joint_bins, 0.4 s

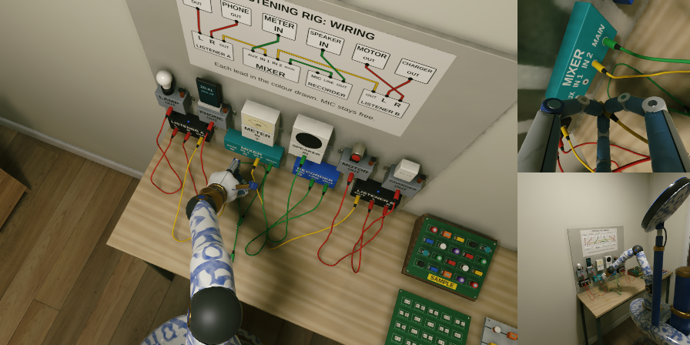R joints 12 24 38 117 84 -28 104, 613 133 124, 72 -2 -69, -69 2 -72, 7, tips 0 -10 130, 12 3 132, -11 6 132. Torso joints 461. Base. Camera 199 -93 1282, 35 13 -93, 38 -92 1

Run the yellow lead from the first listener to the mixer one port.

125 148 124 108 122 128 117 0 128 126 129 128 129 128 128 128 128 128 128 128 128
